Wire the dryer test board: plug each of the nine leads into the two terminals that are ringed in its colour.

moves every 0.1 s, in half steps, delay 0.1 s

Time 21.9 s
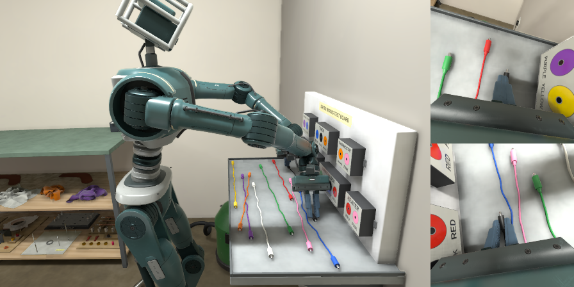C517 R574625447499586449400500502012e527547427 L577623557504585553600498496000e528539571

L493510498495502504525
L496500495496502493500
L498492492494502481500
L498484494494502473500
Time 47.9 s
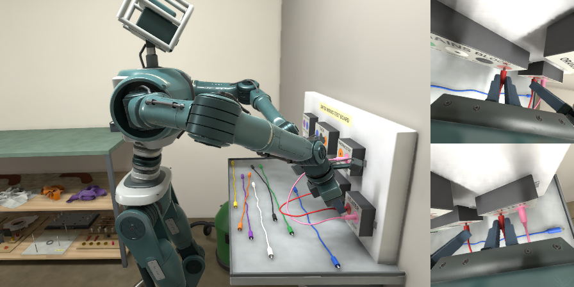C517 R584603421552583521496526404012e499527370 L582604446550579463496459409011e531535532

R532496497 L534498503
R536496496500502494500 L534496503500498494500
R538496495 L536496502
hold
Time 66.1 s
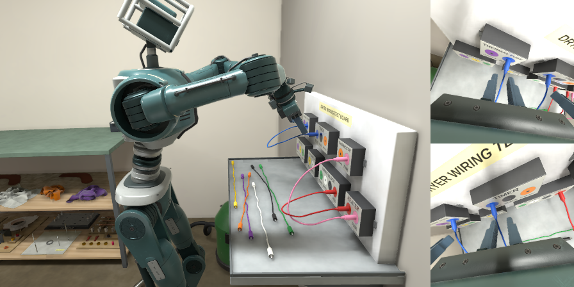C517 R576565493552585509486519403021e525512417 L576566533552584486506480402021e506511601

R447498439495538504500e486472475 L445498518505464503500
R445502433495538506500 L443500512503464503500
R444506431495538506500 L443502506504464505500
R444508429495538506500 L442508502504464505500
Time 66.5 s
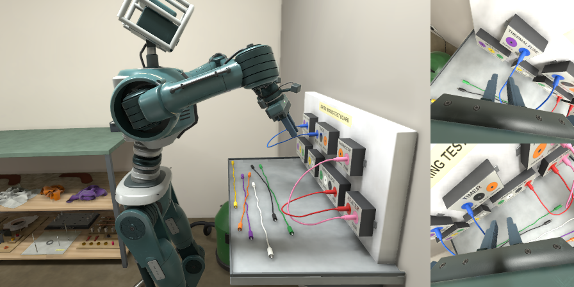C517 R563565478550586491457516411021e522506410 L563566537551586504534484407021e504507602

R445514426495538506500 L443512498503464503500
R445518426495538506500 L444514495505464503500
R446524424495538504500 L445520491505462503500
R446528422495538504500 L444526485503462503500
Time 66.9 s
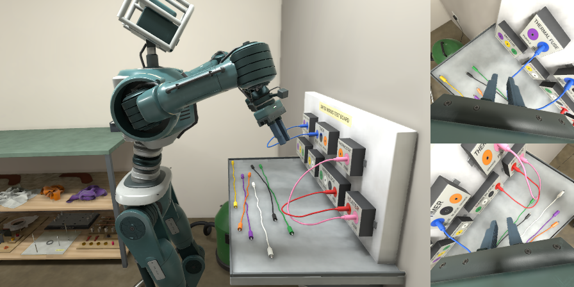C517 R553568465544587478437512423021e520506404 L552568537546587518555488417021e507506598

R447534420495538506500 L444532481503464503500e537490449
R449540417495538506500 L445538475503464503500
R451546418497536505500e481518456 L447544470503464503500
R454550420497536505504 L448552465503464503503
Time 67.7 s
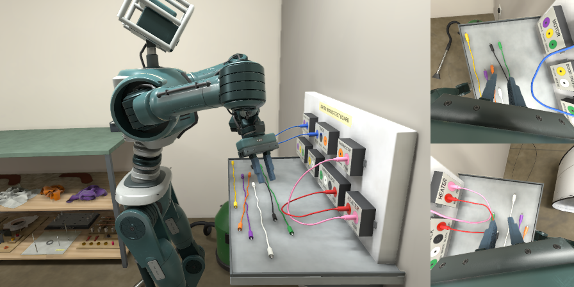C517 R533588431521587456406505466025e512514386 L531588524526587542589495455024e525509571

R477576428497534503500 L477584450503466503500
R483580434497532503500 L486586452501468504500
R496584443497532503500e492540488 L501588454501470504500
R508582450497532503500 L517584458501472502500
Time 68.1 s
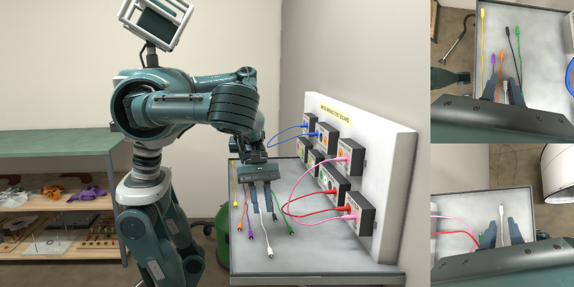C517 R529604416506587450401501490025e507524378 L527605514512586549598499478024e532523555

R517562464497524503500 L524564468502478501500
R514542477499516502500 L523542481501484502500
R510520491 L514520490
hold
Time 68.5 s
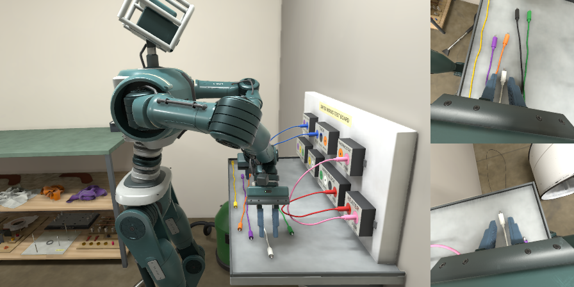C517 R532616409496586449400500506025e508530378 L531617508503586552600500493024e532534546

hold
hold
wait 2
R499506498 L504508505500498500491
R501514496500498500500 L505518509500496500500
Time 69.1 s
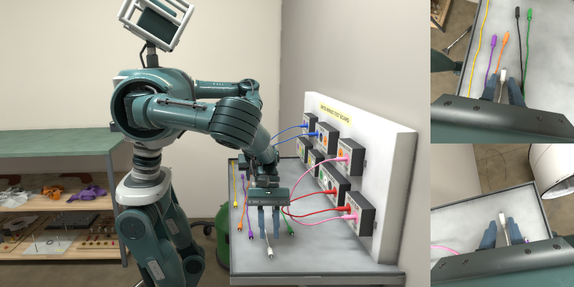C517 R532616409497586449400500506025e508531378 L531618508504586551600500493024e532535545

R502520493500496500500 L505528511500494500500
R502522493500494500500 L503532512499494498500
R500524494 L503528510499494498500
R500524494499496498500e498518499 L501522504
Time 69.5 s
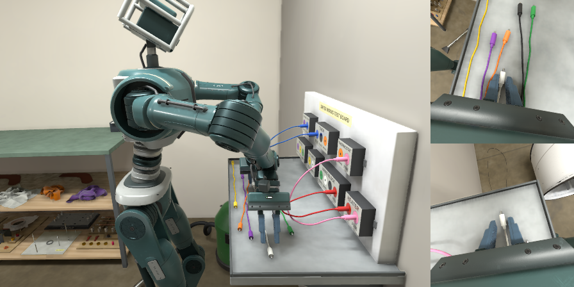C517 R532620408498586449400500503025e508532378 L532623510502586551600500496015e532538546

R501520496e495524497 L502518499
R499518498e495524497 L500514500
R500514500 L500508500
R500510500500500500475 L500506500500500500485
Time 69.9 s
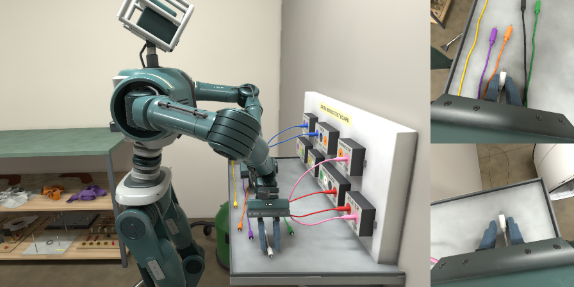C517 R532624407500586448400500502025e507536378 L533626511502586551600499498015e532540546

R501506502 L499506498
R501504504 L501506498
hold
hold
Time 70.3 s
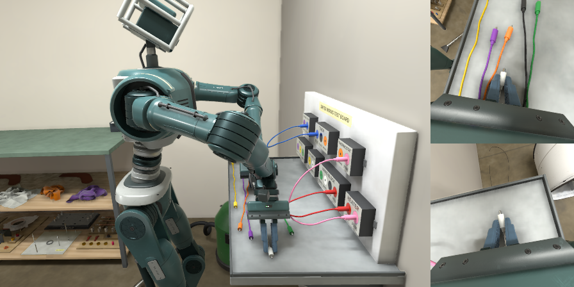C517 R533625407500585448400501502011e508537378 L532626510501585552600500498011e532540546

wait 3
R498490501 L501492498
R499472502 L501478498498502501500e502476501
R502442506500494500500 L503456503498508501500e503462512
R501420512502486499500 L505442509499514498500
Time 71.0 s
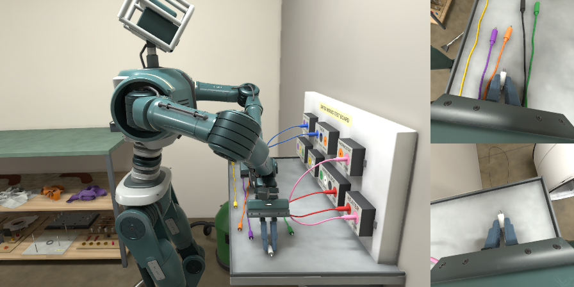C517 R532623408500586448400500502011e507536377 L533624510502586551600500497011e532538546

R502404520502478499500 L509440518499522498500
R502400529503470497500 L515448523498530499500
R503400539503468497500 L524462524497534497500
R505402546503466497500 L529472527497534497500
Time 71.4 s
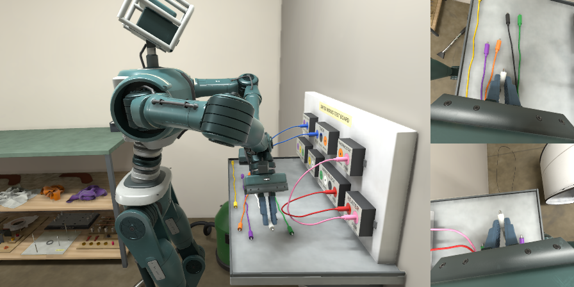C517 R533602413510587451401502483011e503525374 L535612514512587548598498479011e532527553

R507406552501466498500e506448515 L533486528497534497500
R508410554503466497500e505446517 L536496525497536497500
R513414559503464497500 L540502522497536497500
R522420560503464497500 L541502519497536497500
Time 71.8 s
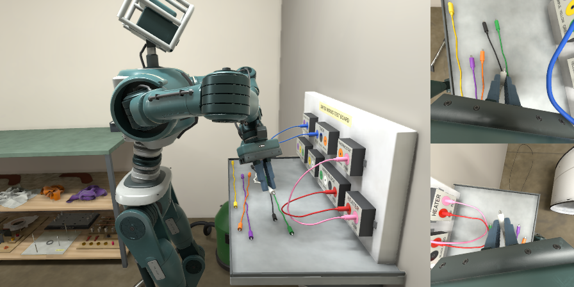C517 R534584422522587456407505463011e504516376 L541609519525587542591495458011e531523559

R535436563503464497500 L542502517497536497500
R548460563505464496500 L544504514497538497500
R558492562505464496500 L542504509497538497500
R564520561505464494500 L542502502495538497500
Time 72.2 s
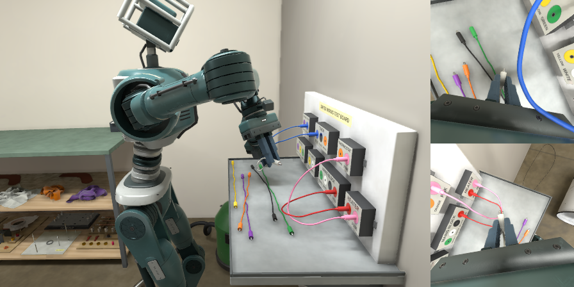C517 R540571435535587466420508440011e507509381 L550610522537587532576492436011e529520567

R561540559505464494500 L541500496495538497500
R556550556505462496500 L539498491496538495500e490502530
R551554554505462496500 L535498484496536495500e491514532
R548556550505464494500 L536498479497536497500e491512528
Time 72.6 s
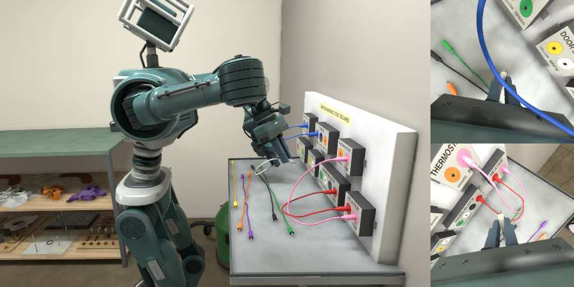C517 R553577448544587479439512422011e513513387 L558610521546587517555487418011e527520573

R546558549505464494500 L536496473495538497500e494502514
R545558545505464496500 L537492468495538497500
R544558543505462496500 L535490463497536497500
R543556540505462496500e513530515 L534488459497536497500
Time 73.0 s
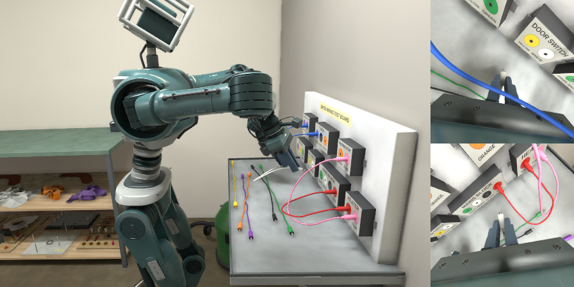C517 R563588458550586494462515409011e517520392 L565609516551586501531483406011e526521577

R540552538505464496500e510524514 L529484456495536497500
R536548537505466496500 L527480459495536497500
R527538529503472497500 L520482467497528497500
R520522519503480497500 L517484478498520499500
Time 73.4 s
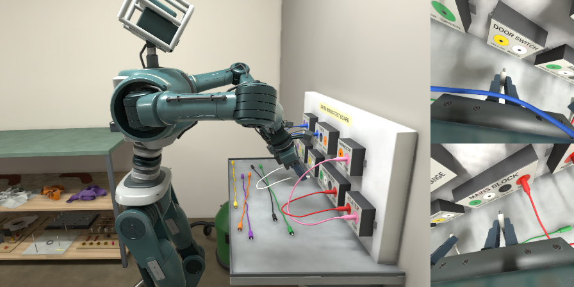C517 R571599466552585509487519403011e520526395 L572606507551585486505480402011e526519576

R515512508 L514494490
R515504502 L516498497
R511500501 L510500499500500500500
R506500500500500500500
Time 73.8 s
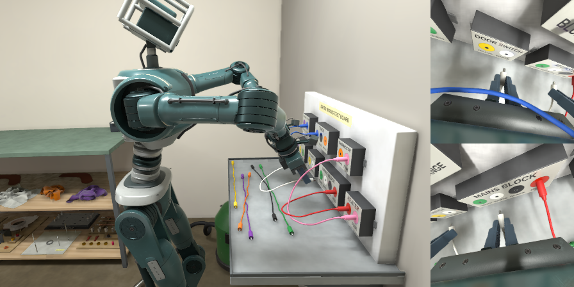C517 R576602469552584515496520402011e521528396 L576604504550584480496479402011e526518575

R500500500
hold
hold
R513502500 L513502500
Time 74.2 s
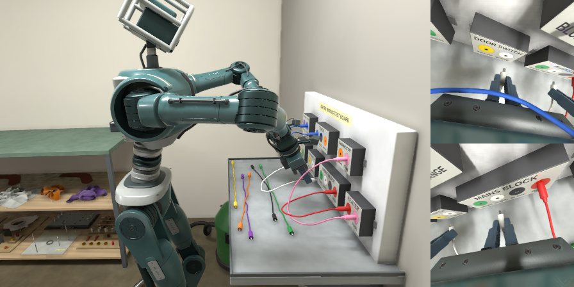C517 R576602469552584515496520402011e521528396 L576604504550584480496479402011e526518575

R525502501 L523502501
R528502502 L527502500
R523500500 L523500500e503510497
R522500498 L520498498e504518499
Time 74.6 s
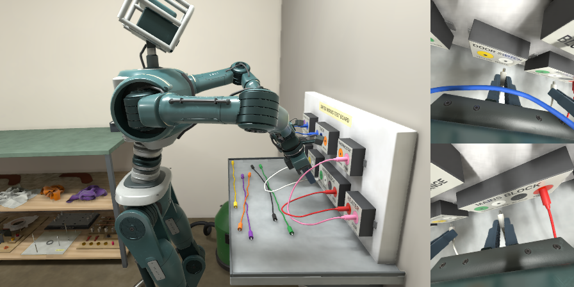C517 R580603469552584515496520402011e521529398 L579604505550584480496479402011e526518573

R522500498 L521500500e502516501
R521500500 L521500502499498498500
R520498498499500498500 L523498501
R527496498501500496500 L527496500
